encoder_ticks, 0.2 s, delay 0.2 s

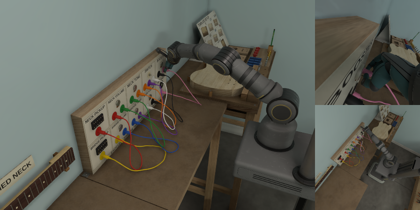R joints 1 56 -38 58 7 40 83, 648 -277 156, 47 6 -88, -4 -100 -9, 2, tips 12 28 90, 15 47 92, 5 38 53. Torso joints 588. Base. Camera 100 959 797, 37 -76 -53, -90 -43 -2
2064,2680,1621,2708,2126,2498,2990,2,12,28,90,15,47,92,5,38,53,588,0,0,2048

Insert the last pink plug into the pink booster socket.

2056,2661,1620,2739,2124,2482,2983,4,12,26,90,15,49,92,5,37,53,587,0,0,2048
